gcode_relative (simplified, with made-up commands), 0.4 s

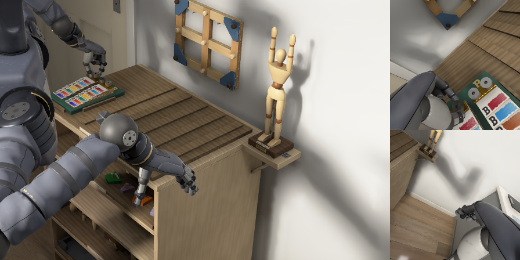R 341 -360 257, 0 0 -100, 94 34 0, 96, tips 15 -12 123, 21 106 124, 4 106 125, -13 107 122, -28 104 102. L 288 580 79, 0 0 -100, -93 -38 0, 8, tips 16 -30 124, 15 -62 125, 7 -45 63, -10 -42 56, -22 -41 51. Base. Camera 126 -1454 1109, 21 82 -53, 97 -23 4

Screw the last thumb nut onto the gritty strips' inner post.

T2 G91 G1 X-0.7 Y0.9 Z-0.2 A0.3 B0.2 C-36.5 S0.0
